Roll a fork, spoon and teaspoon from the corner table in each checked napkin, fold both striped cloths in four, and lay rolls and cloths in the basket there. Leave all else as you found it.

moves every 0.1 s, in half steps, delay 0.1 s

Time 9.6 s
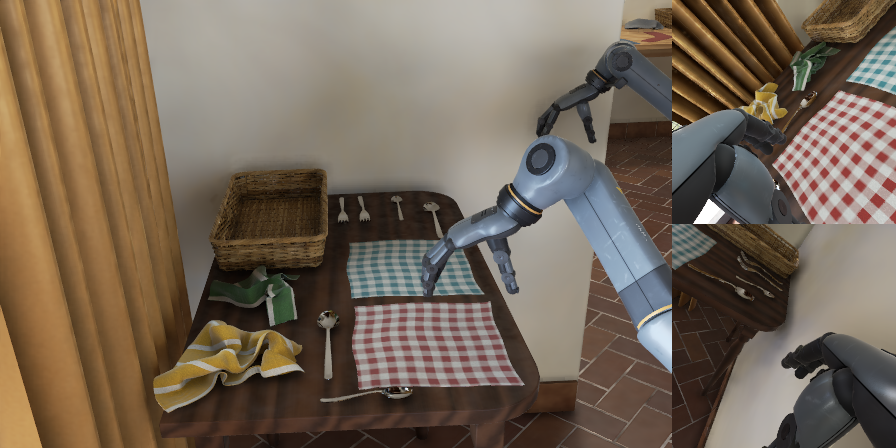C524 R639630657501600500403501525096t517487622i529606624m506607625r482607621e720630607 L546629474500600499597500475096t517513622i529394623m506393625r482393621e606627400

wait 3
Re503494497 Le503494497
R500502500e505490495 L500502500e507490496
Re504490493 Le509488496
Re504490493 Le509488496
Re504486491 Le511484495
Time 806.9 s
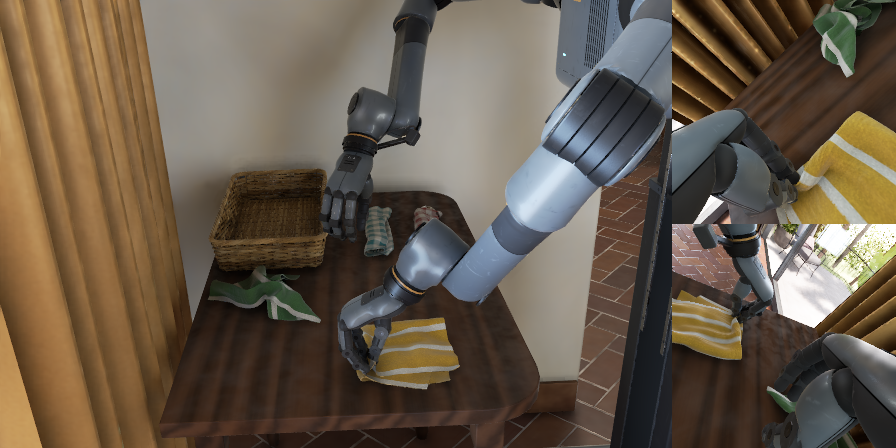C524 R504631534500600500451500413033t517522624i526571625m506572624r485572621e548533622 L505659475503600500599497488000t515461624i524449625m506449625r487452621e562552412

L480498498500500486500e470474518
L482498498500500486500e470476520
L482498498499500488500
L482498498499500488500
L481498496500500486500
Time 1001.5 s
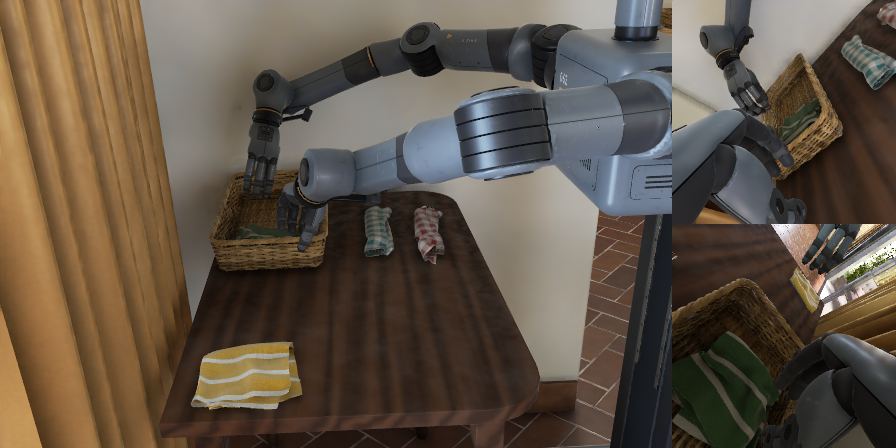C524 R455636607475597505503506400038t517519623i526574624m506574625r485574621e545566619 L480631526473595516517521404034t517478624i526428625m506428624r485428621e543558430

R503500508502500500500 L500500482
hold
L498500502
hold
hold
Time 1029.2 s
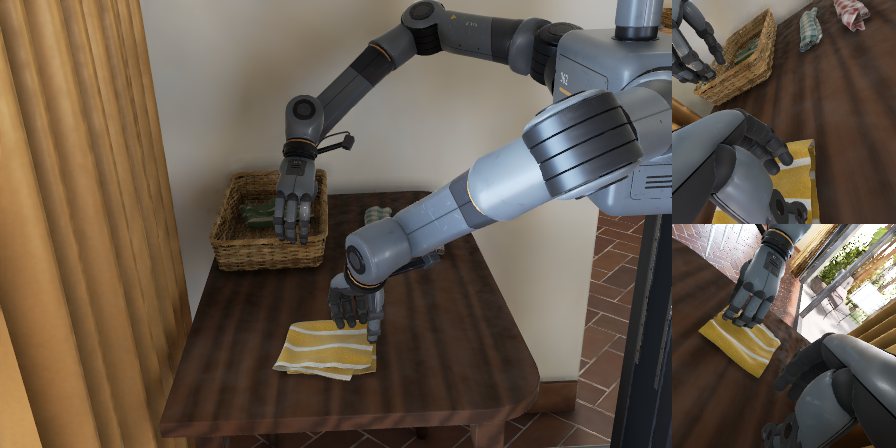C524 R479636539493600494487493401035t517521623i526573625m506573624r485573621e545555619 L506656492504600502534501406039t517482624i526426625m506426624r485426621e558556411

R497538426500498500500i500500499 L499500522494530505500t500498500i500501500m500501500r500501500
R500542428 L499498528494530505500t500494499i500503499m500502500
R500546432 L498498534494530505500t499504501i500497501m500499501e473508527
R500550434 L496500537494530505500e471506531
R500554434500498502500e477532442 L495498541494530505500
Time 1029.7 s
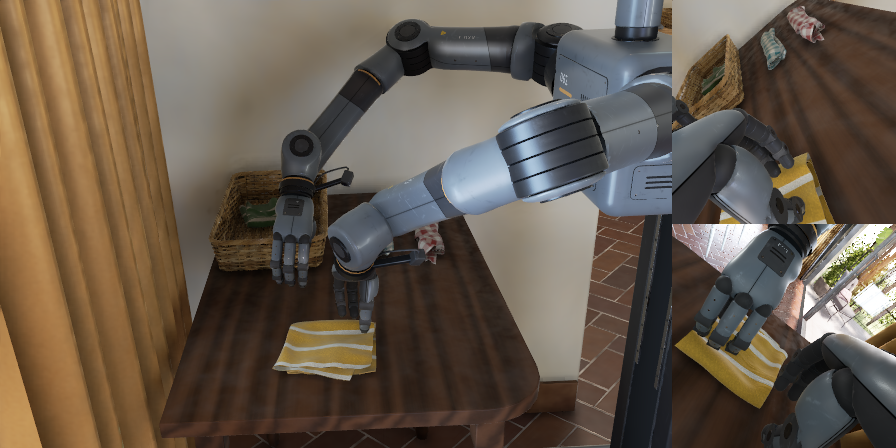C524 R479649518494600493488493401036t517521623i526573624m506573624r485573621e535564602 L505656500498600497503497400034t517478624i526428625m506427625r485427621e550559418

R501552437 L495498541494528503500t500501500
R500530462 L497500525496516502500
hold
hold
hold
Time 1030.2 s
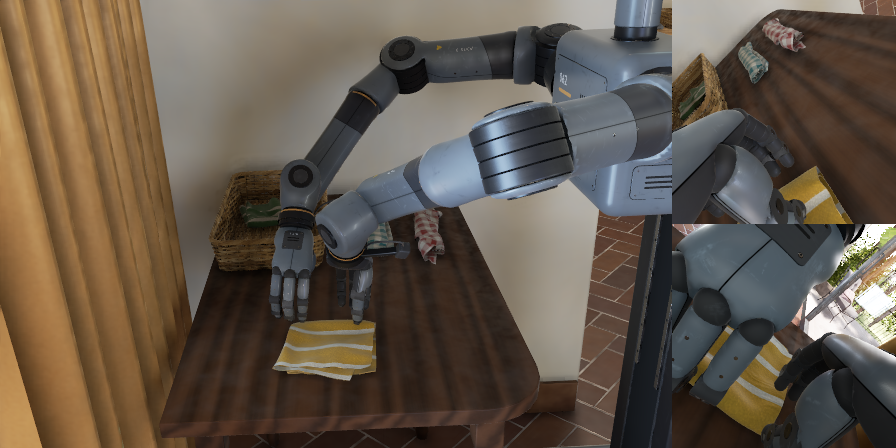C524 R478656509493600494489493401036t517521623i526573624m506573624r485573621e533569594 L504656506496600494489494401035t517479624i526427625m506427625r485427621e546561423

R502508500 L500508500
R502516498 L498516500
R504518498500500498500 L498518500500500498500
R504516498 L500518502
R504518498 L502518502
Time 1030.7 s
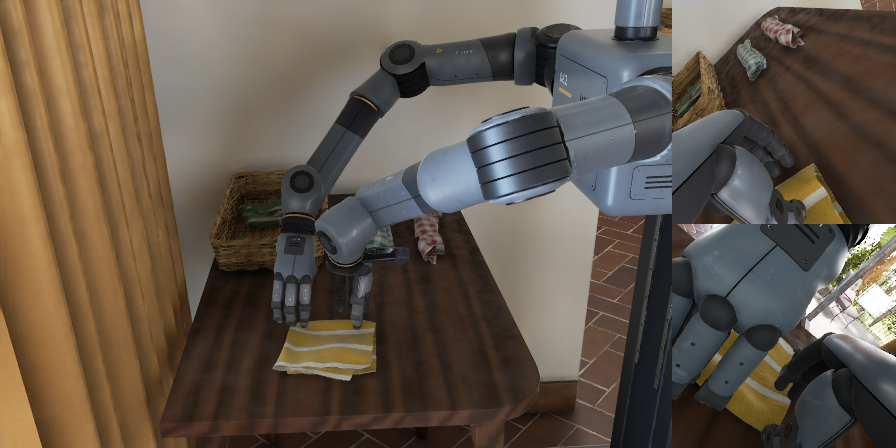C524 R479660509494600494489493401036t517521623i526573624m506573624r485573621e533571594 L504659506497600494490494401035t517479624i526427625m506427625r485427621e546563424

R502518498 L500518502
R502518498500500498500 L500518502500500498500
R502516498 L500516502
R502510500 L500510500
Rt500501500
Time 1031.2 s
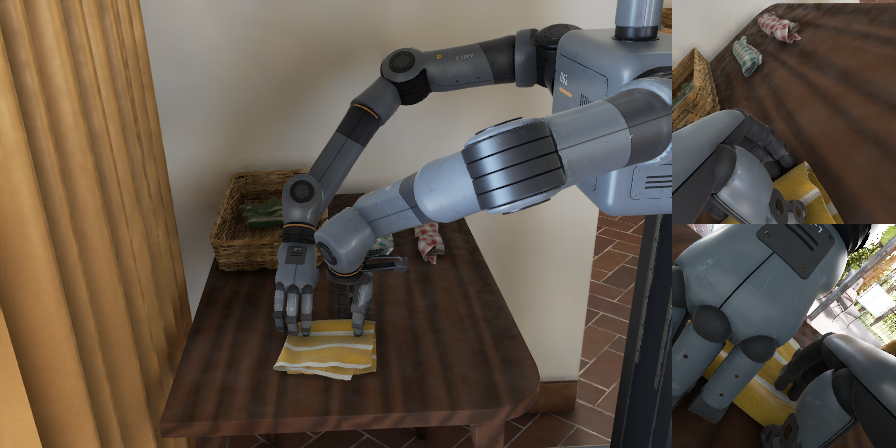C524 R480663508495600493489493401036t517520623i526573624m506573624r485573621e533574592 L504663507498600494490494401035t516479624i526428625m506427625r485427621e545566425

Li500499500
hold
Rm500500501
hold
Rt501502500i500498500m500498500r500497500 Lt501497500i500502500m500503500r500502500
R500506496t501504500i500496500m500494499r500495500 L499506494t500495500i500505500m500505500r500505500
R499506492r500495500 L499506490m500505500
R499506490t500505500i500496500m500495500r500495500 L498506486t500495500i500505500m500505500r500505500
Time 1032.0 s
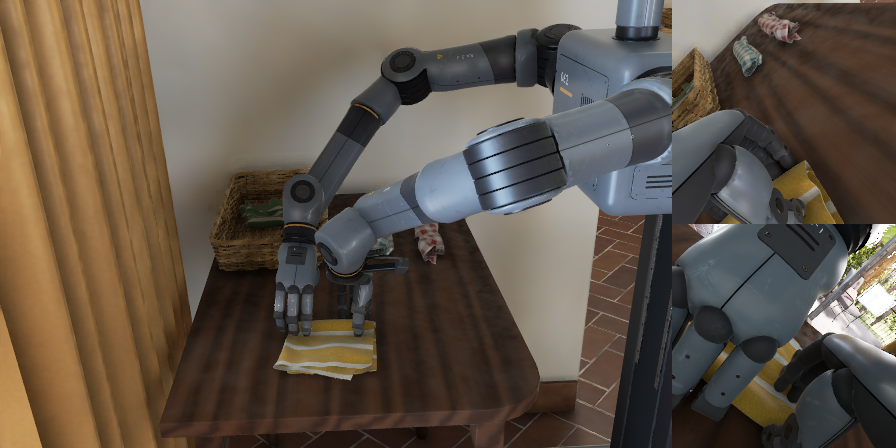C524 R480663508495600494489493401032t517521623i526570624m506569624r485569621e533574592 L504663506498600495490494401030t516477624i526430625m506431625r485430621e545566425

R499506488i500496500m500496500r500495500 L496506486t500495500i500505500m500505500r500505500
R501506490t500505500m500496500r500495500 L497506488t500496500i500505500m500506500r500505500
R499506492t501505500i500496500m500495500r500495500 L499506490t500497500i499505500m500506500r500505500
R499506492t501506500i500496500m500496500r500495500 L499506492t500497500i499506500m500506500r500505500
R499508492t501506500m500496500r500495500 L499506492t500497501i499506500m500506500r500505500
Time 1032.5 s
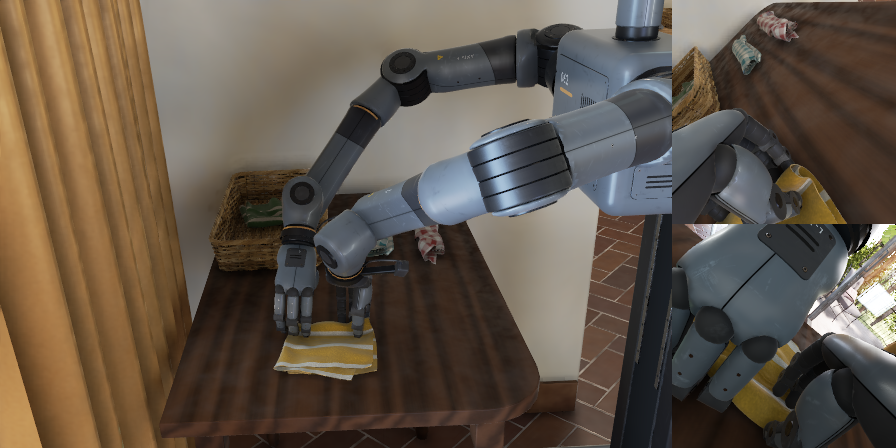C524 R480663506495600494489493401022t516524624i525564624m506562624r486562621e532575590 L504663504497600494490494401015t516470623i525437625m506439625r486438621e546566424

R499508494t501506500i500496500m500495500r500495500 L499506492t500497501i499506500m500506500r500505500
R499508494t501507499i500496500r500495500 L499506492t500496500i499506499m500506499r500505500
Rt501508499i500496500m500495500r500495500 Lt501494499i499507499m500507499r500505500
Rt500508499i500496500m500495500r500495500 Lt501494500i499506500m500507499r500505500
R500506498i500496500m500495500r500494500 L500506496t500498500i500505500m500507499r500505500
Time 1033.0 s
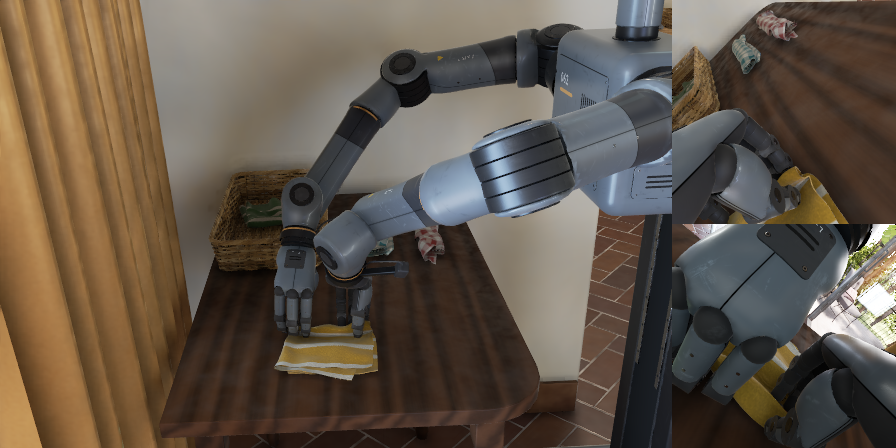C524 R480663504495600494489493401013t517528624i525559625m506556625r487554621e532575589 L504663503497600494489494401003t516465624i524445625m506446626r487445621e546566423

Rt500507500i500495500m500495500r501494500 L500504496t500500499i499507499m500502499r501506500
R500504498t500507500i500495500m500494500 Lt501486496i499509497m500506497r500506499
Rt500502500i499494500 L500504496t503473490i499514494m500509495
R498502500t500501499i499494500 L500502496t505464484i499517491m500512494
Rt500503499i500494499 L500500498t505464484i499518491
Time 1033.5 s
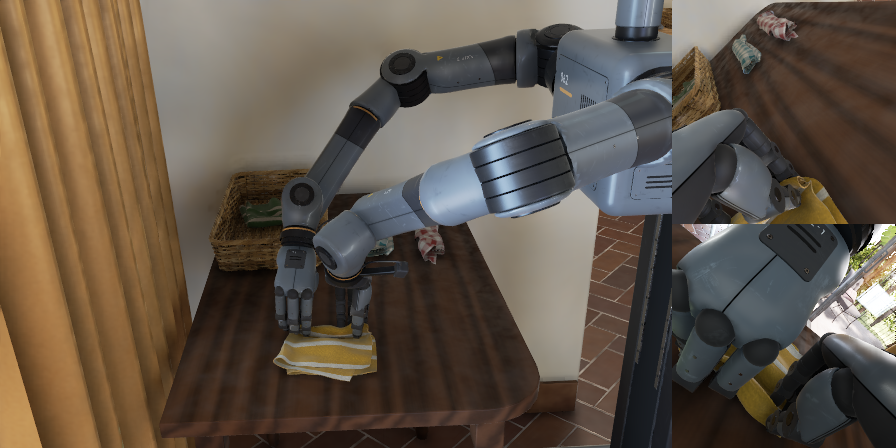C524 R480663504495600493489493401003t516532625i524553625m506548625r487547621e532575589 L504662503497600494489494401001t516466624i524450625m506448625r487451621e547566423

R498500502t501517496i499493497m500496498 L502498498r500501500
R500498502t503528490i499488494m500493496 L502496498
Rt504535484i499484491m500491494
R498498500m500489494
hold
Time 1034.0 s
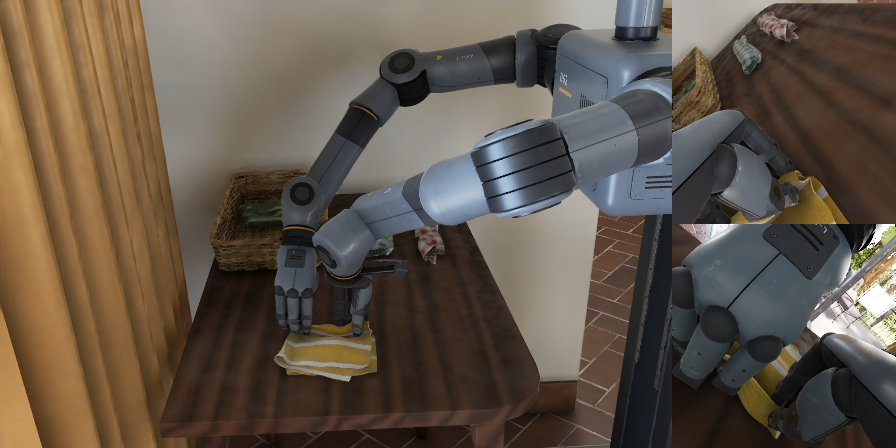C524 R480663504495600493489493401000t516536624i524552625m506550625r487547621e532574589 L504662502498600494490494401000t516464624i524447625m506448626r487451622e547566423

hold
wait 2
R500490498 L502492498
R502480496 L502482496
R501476494 L502476496
R501476494t505531486 L502476496
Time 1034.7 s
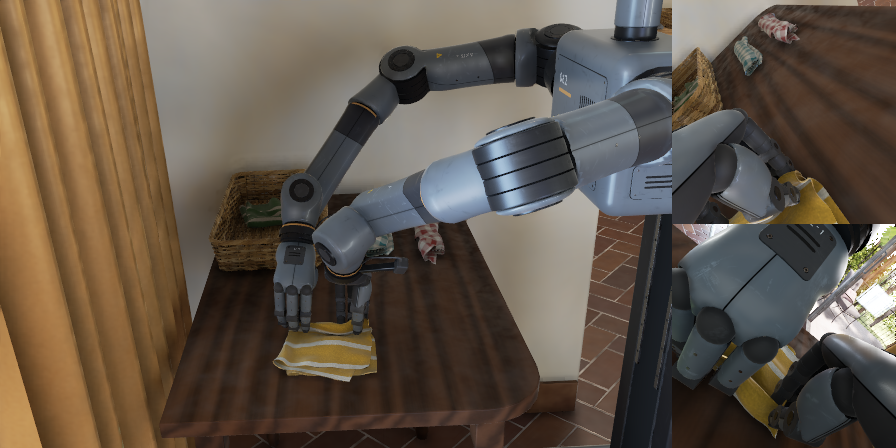C524 R480661504495600493489493401000t516537623i524552625m506550626r487547621e532572589 L504660502498600494489494401000t516464624i524447625m506448626r487451621e547565422

R500476496 L499476494
R502478496 L500478496e504486496
R503478494 L502478496e504486496
R501476492 L501478494e507484493
R503478492 L499478494e507486493
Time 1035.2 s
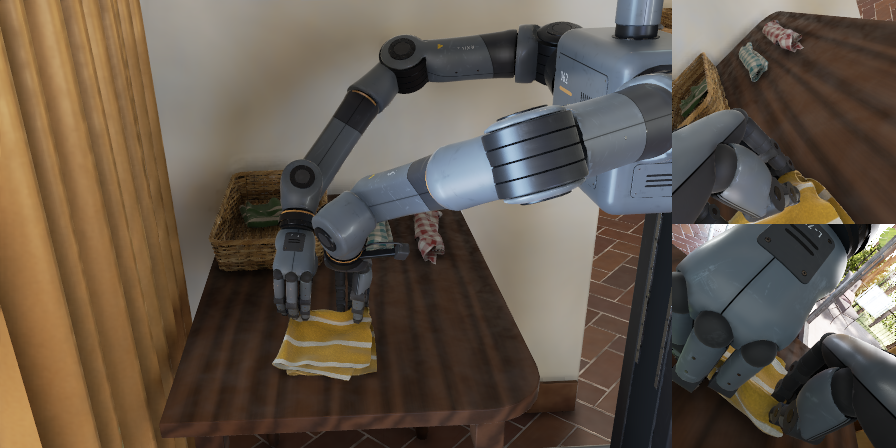C524 R480654502495600493489493401000t518539623i524553625m506549626r487547621e531567589 L504653501497600494489494401000t516464624i524447625m506448626r487452621e549561420

R501476494 L499478494e509490491
R500484496 L500486498e504496496
Ri498481491 L502496500e500498500
R500500500 Le498498502
hold
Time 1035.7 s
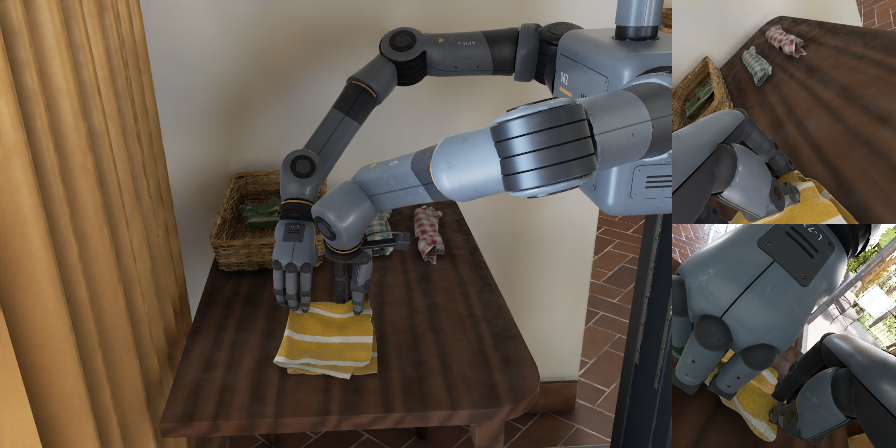C524 R480649501495600493489493401000t518540623i524553625m506549626r487547621e531564589 L504649500497600494490494401000t516464624i524447625m506448626r487452621e550559418

hold
hold
R500482486500498500500 L500482486504498502500
R499464472500496502500 L501464472504496504500
R498456468502496502500 L500456466504496504500
